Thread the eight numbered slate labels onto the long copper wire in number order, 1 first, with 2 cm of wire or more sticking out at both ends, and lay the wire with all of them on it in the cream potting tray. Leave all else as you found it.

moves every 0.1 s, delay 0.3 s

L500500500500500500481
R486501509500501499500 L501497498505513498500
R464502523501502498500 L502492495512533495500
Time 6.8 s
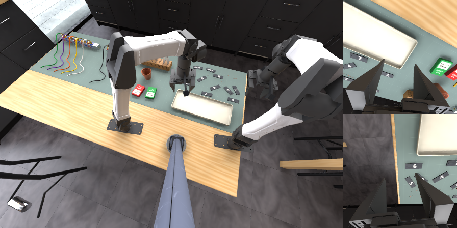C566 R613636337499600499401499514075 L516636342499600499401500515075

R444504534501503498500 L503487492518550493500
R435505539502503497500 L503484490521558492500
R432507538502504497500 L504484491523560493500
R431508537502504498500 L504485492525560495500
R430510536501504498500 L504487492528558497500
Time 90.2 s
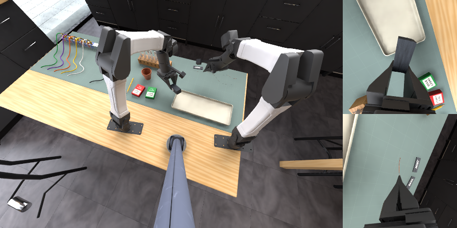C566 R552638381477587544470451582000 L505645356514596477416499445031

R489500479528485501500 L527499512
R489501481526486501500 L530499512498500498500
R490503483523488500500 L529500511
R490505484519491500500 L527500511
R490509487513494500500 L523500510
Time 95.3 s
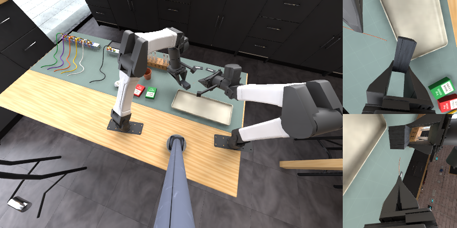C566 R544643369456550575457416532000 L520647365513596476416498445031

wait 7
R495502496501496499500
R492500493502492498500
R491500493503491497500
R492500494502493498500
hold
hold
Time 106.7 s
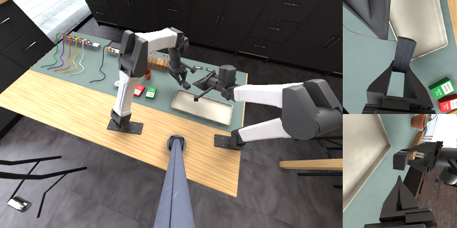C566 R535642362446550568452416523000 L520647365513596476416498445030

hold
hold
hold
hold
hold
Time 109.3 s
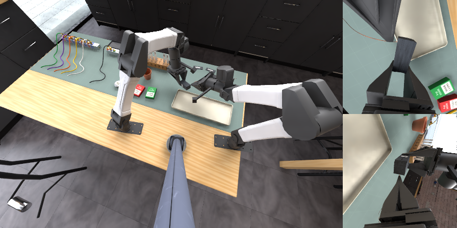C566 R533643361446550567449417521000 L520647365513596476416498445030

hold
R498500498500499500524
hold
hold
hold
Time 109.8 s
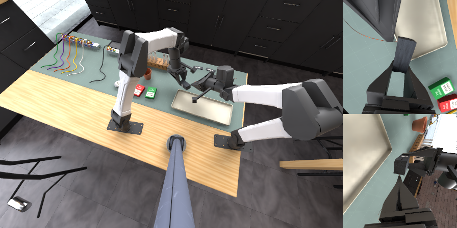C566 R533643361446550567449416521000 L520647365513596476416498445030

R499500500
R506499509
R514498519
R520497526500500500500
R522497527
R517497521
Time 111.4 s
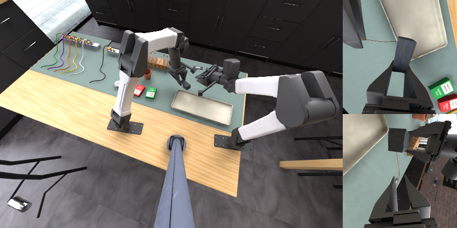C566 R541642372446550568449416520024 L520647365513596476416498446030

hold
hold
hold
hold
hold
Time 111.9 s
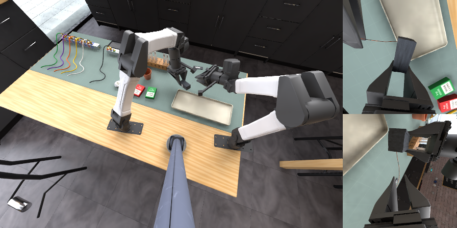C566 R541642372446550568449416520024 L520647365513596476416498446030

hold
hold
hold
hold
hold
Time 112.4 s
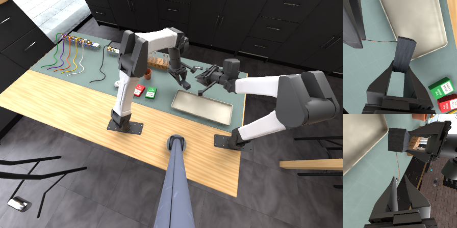C566 R541642372446550568449416520024 L520647365513596476416498446030

R492505511500500500500
R484510520501500501500
R485510520
hold
R494499506
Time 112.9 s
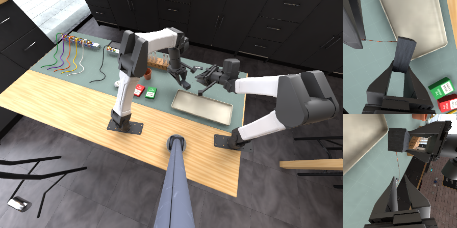C566 R540643373446550568449416521024 L520647365513596476416498446030

hold
L504497498498500499500
R498497504501500500476
R498496504502500500500
hold
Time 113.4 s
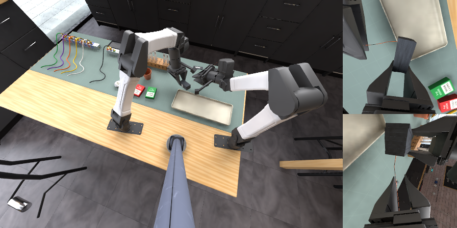C566 R537645376445550567449416521024 L520647365513596476416498445030

R498497503
R497499500501500500500
R494504495499501501500
R491508490498502502500
R488510485497502504500
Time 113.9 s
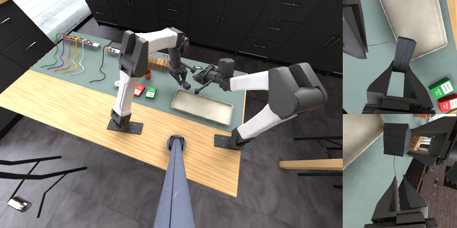C566 R537645376445549568449416520006 L520647365513596475416497446030

R487510484496501504500
R486508483496501504500
R487507485497501504500
R486506484498500504500
R487504485498498504500
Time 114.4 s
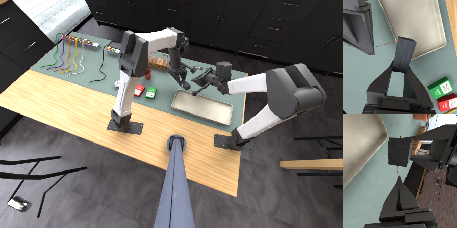C566 R534647373445549568453415524000 L520647365512596475416497446030

R489502488
L509498504501499496500
hold
hold
hold
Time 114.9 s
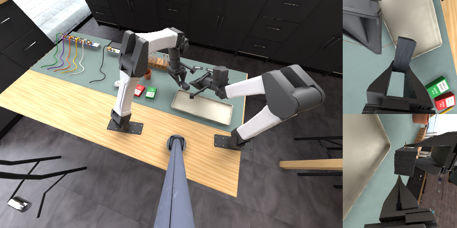C566 R531649370446549568456414527000 L519647363511596473416494446030

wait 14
R492499493499499501500
R489497492499499500500
R488497491
R488497491498498500500
hold
R492495494
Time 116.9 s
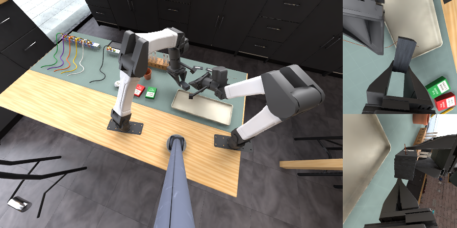C566 R530650369447550568456415528000 L519647363511596473416495446030

hold
hold
hold
hold
hold
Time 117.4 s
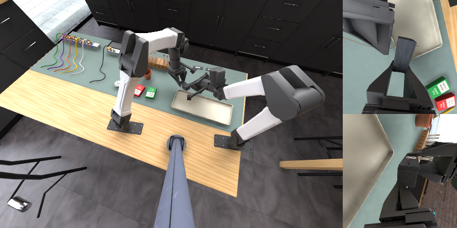C566 R529650367447552567454416529000 L519647363512596473416495446030

hold
hold
hold
hold
hold
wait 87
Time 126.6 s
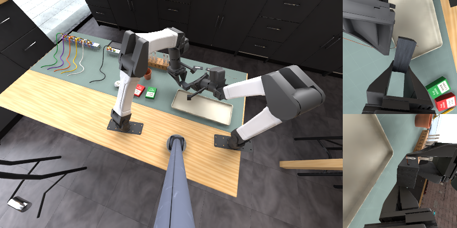C566 R529650367447552567455416529000 L519647363512596473416495446030

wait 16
R501495500501499501500
R506495502501499500500
R508494501
R508493500
R508492500
R507492500
R507491499
R507491498
R506491498
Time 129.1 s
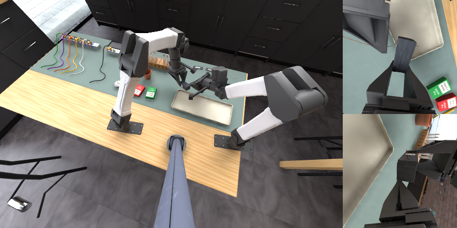C566 R532649368448552567454416529000 L519647364512596474416496446030

R505491498
R504492498
R503493498
R502494498
hold
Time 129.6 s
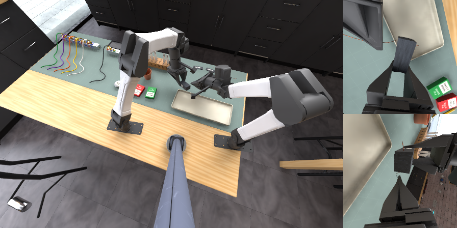C566 R535647368447552567454416529000 L519647364512596474416496446030

hold
hold
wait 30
R500492500
R500489501501500501500
R499486501
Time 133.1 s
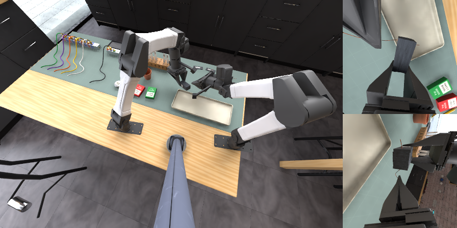C566 R535646367448552567454416529000 L520647364512596474416496446030

R499485500
R497483500502499501500
R495482499
R495484499
R495486498
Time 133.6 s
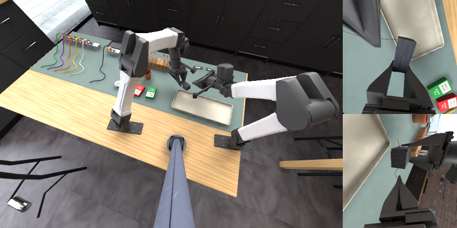C566 R535644367448552567454416529000 L520647364512596474416496446030

R495488499
R495488499
R495490499
R496492499500500502500
hold
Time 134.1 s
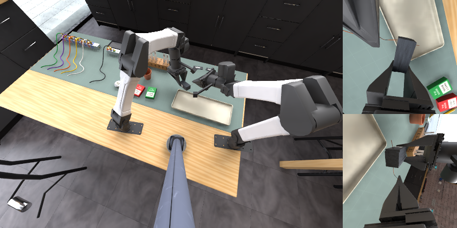C566 R535641366448552568454416529000 L520647364512596474416496446030

hold
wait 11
R495495498501499501500
R494496497500498501500
R493496497
R492496497500498501500
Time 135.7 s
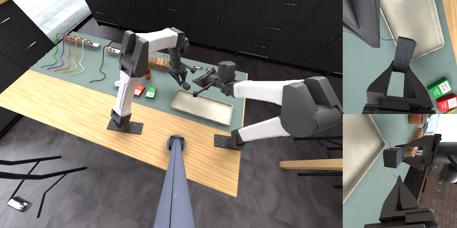C566 R535640366448552568454416529000 L520647364512596474416496446030

hold
R494496497
R495496498500498501500
hold
hold
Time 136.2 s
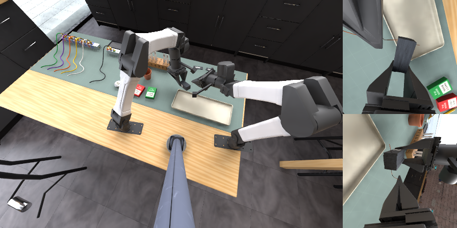C566 R534640365447552567454416529000 L520647364512596474416496446030

hold
hold
hold
hold
hold
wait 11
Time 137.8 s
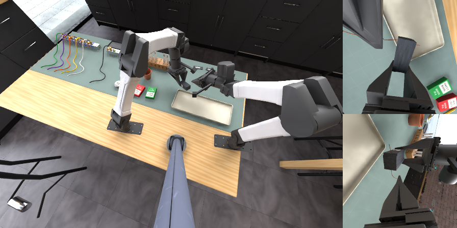C566 R534640366447552567454416528000 L520647364512596474416496446030

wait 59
R500499496499500502500
R503500494498502504500
R505501492497503505500
R504502490496503506500
R504503490496503506500
R504504491496504507500
R504505492496504507500
R503507492496503507500
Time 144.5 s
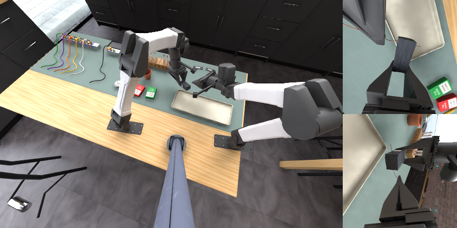C566 R535641364447552568459415533000 L520647364512596474416496446030

R502508493496503506500
R501510493495502505500
R501510494495502504500
R500511494495502503500
R500510495496501503500
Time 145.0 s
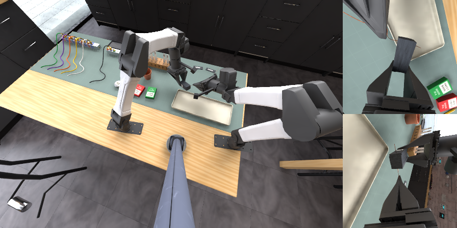C566 R536643362447550568469414540000 L520647364512596474416496446030

R501509496
R500508496497500501500
hold
R500505496
hold
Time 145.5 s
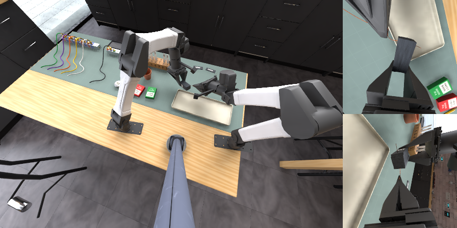C566 R537645361447551568473414543000 L520647364512596474416496446030

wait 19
R497504495498498501500
R494502493498498502500
R493502493497498502500
R493502493497497502500
R494503493
R495503494
R496503495
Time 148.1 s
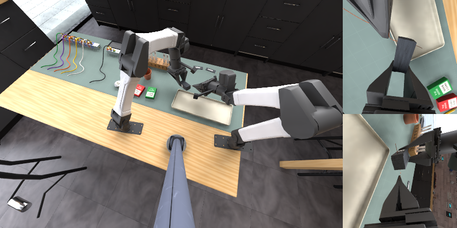C566 R535644360446551567474414544000 L520647364512596474416496446030

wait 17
R495503495498498502500
R493502494497498502500
R491502493497498503500
R491502492497498503500
R493502493497498502500
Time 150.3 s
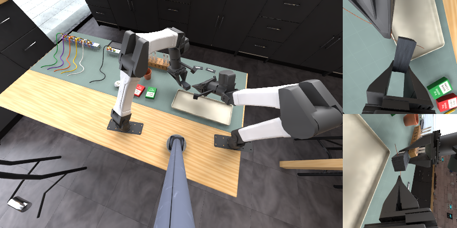C566 R535644360445550566474414544000 L520647364512596474416496446030

hold
hold
hold
hold
hold
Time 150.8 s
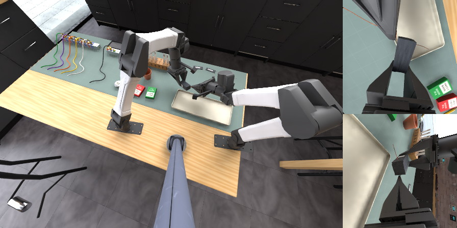C566 R533644359443550565476414545000 L520647364512596474416496446030

hold
hold
hold
hold
hold
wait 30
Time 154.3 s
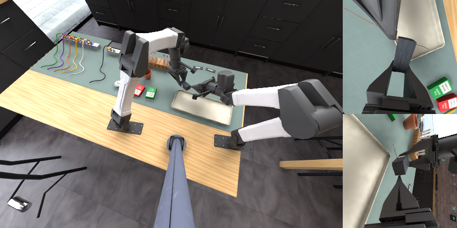C566 R533644359443550565476414545000 L520647364512596474416496446030

hold
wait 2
R497503496498498501526
hold
hold
R498502497
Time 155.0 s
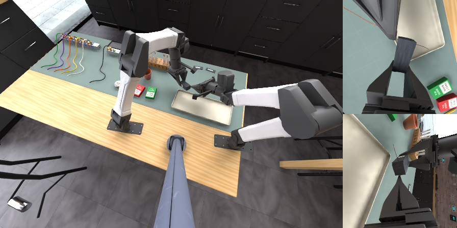C566 R533644359443550565476414545000 L520647364512596474416496446030

R501501495
R512495489499500499500
R523485483500500499500
R532472485502500499500
R535463492503500500500
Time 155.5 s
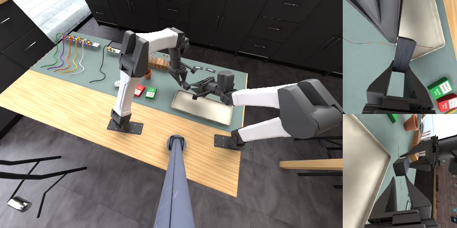C566 R533644358442551564475415546026 L520647364512596474416496446030

R539458504501501500500
R545453514498504499500
R558460516493512497500
R569474510488520494500 L505496499501501497500
R577489502482527492500 L506488492506511494500
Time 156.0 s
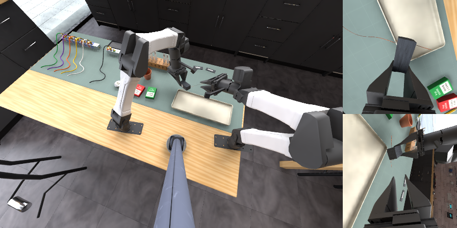C566 R549630357445551566475415546026 L520647364512596474416496446030

R581497499479530491500 L507480486511521491500
R583498498478532491500 L509475483513525491500
R580498498479531492500 L512474486513523492500
R571499497481528493500 L512479488511522494500
R559499497484523494500 L512483488511523496500
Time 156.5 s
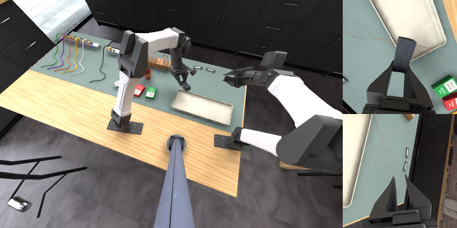C566 R577625360473570566487429569026 L521645362514597479409504458030

R544499497488517496500 L513484488512524496500
R533499498491513497500 L514485486512525496500
R523499499494509498500 L513485485511525497500
R515499500 L512485486510524497500
R509498500498503499500 L510485490508519497500
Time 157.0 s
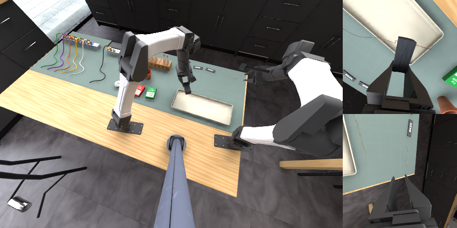C566 R602625359501585552508448585026 L525642357512599489401511492030

L507487492506513498500
L505489495
hold
hold
hold
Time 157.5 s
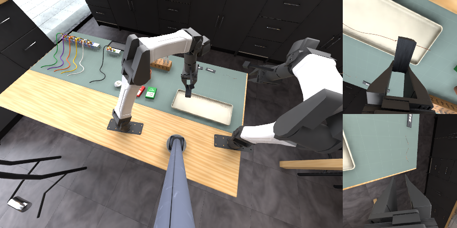C566 R607625359506587549512451587026 L528640352510599497403511521030

hold
hold
hold
hold
hold
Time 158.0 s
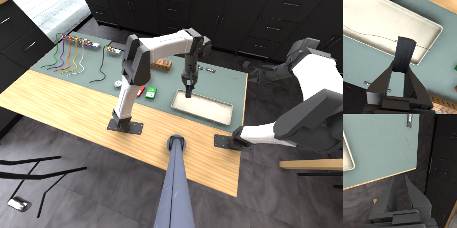C566 R607625359506587549512451586026 L529640352510599497403511521030

hold
hold
hold
hold
hold
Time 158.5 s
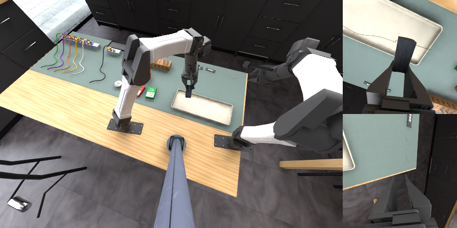C566 R607625359506587549512451586026 L529640352510599497403511521030

hold
hold
hold
hold
hold
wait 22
